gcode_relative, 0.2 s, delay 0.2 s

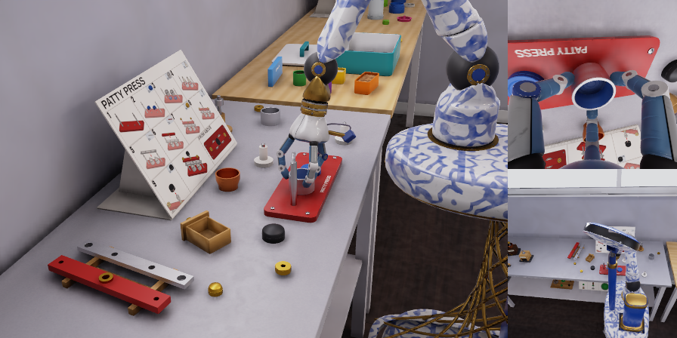R 403 186 49, 11 22 -97, 49 84 24, 55, tips 0 -36 146, 31 18 146, -31 17 146. Base. Camera 116 1354 669, 29 -85 -45, -95 -31 -3

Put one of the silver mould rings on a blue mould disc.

G91 G1 X0.1 Y0.1 Z-1.8 A0.0 B0.0 C0.0 S54.3
M100 (thumb) 0.0 -8.1 1.7
M100 (index) 10.0 4.6 2.6
M100 (middle) -10.1 4.6 2.6
